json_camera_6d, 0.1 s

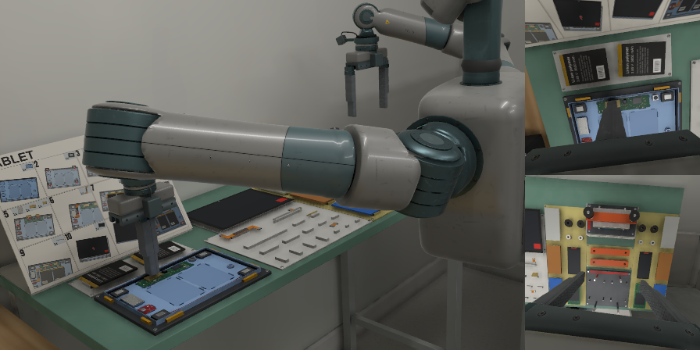R 307 -195 1733, 8 95 29, 76 -25 60, 128. L -227 190 1223, 8 95 29, 70 -26 66, 0. Base. Camera 548, -8 -95 -29
{"right": {"position": [0.307, -0.195, 1.733], "rotation": [-0.646, -0.176, 0.743, 0.759, -0.246, 0.602], "gripper": 0.128}, "left": {"position": [-0.227, 0.190, 1.223], "rotation": [-0.708, -0.152, 0.689, 0.701, -0.262, 0.663], "gripper": 0.000}, "base": [0.000, 0.000, 0.000]}

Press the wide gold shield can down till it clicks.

{"right": {"position": [0.307, -0.195, 1.733], "rotation": [-0.646, -0.176, 0.743, 0.759, -0.247, 0.602], "gripper": 0.128}, "left": {"position": [-0.226, 0.192, 1.225], "rotation": [-0.708, -0.152, 0.689, 0.701, -0.262, 0.663], "gripper": 0.001}, "base": [0.000, 0.000, 0.000]}
